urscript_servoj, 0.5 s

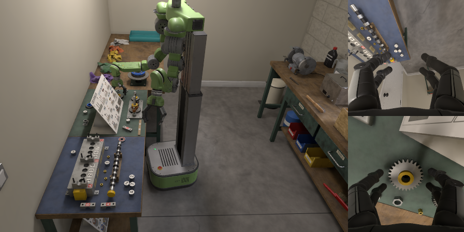R joints 8 -14 40 61 146 106 123, 445 -251 833, -1 0 -100, 96 26 -1, 95, tips 19 -56 146, 18 55 146, -18 55 147, -18 -55 146. L joints 62 -24 68 88 124 142 34, 281 569 1130, 18 34 -93, -88 47 0, 64, tips 18 40 146, 18 -40 147, -18 -40 146, -18 40 147. Torso joints 846. Base. Camera 483 1741 2023, -22 -78 -58, -97 23 5
servoj([0.1472, -0.2436, 0.7002, 1.0713, 2.5532, 1.8583, 2.1383]) # right
rq_move(63) # right
set_thumb([0.019, -0.056, 0.146]) # right
set_index([0.018, 0.055, 0.146]) # right
set_middle([-0.018, 0.055, 0.147]) # right
set_ring([-0.018, -0.055, 0.146]) # right
servoj([1.0767, -0.4129, 1.1936, 1.5318, 2.1646, 2.4866, 0.5949]) # left
rq_move(125) # left
set_thumb([0.018, 0.040, 0.146]) # left
set_index([0.018, -0.040, 0.147]) # left
set_middle([-0.018, -0.040, 0.146]) # left
set_ring([-0.018, 0.040, 0.147]) # left
set_torso([0.846])
set_base([0.000, 0.000, 0.0000])

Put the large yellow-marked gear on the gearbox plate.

servoj([0.1438, -0.2257, 0.6555, 1.0580, 2.5821, 1.7898, 2.1827]) # right
rq_move(64) # right
set_thumb([0.019, -0.054, 0.146]) # right
set_index([0.018, 0.054, 0.146]) # right
set_middle([-0.018, 0.054, 0.147]) # right
set_ring([-0.018, -0.054, 0.146]) # right
servoj([1.0769, -0.4133, 1.1945, 1.5318, 2.1640, 2.4871, 0.5940]) # left
rq_move(126) # left
set_index([0.018, -0.041, 0.147]) # left
set_middle([-0.018, -0.041, 0.146]) # left
set_ring([-0.018, 0.041, 0.147]) # left
set_base([0.000, 0.000, -0.0002])
